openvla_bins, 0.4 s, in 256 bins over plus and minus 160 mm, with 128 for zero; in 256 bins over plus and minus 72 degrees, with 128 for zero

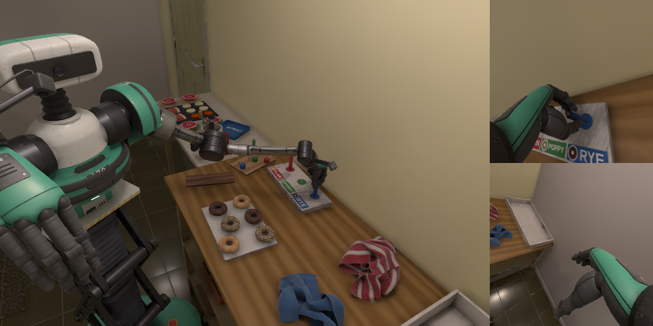R -233 106 390, 0 84 55, 85 29 -44, 96, tips 15 -12 123, 21 106 124, 4 106 125, -13 107 122, -28 104 102. L 288 83 1238, 0 83 56, -65 43 -63, 18, tips 16 -30 124, 24 -63 125, 6 -63 125, -10 -41 62, -21 -39 55. Base. Camera 841, 0 -83 -55

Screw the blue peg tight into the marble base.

128 128 128 128 128 128 255 128 128 128 128 128 128 128 128 128 128 128 128 128 128 128 127 128 127 128 103 111 48 128 128 128 128 128 129 128 128 128 128 128 130 128 128 130 128 128 128
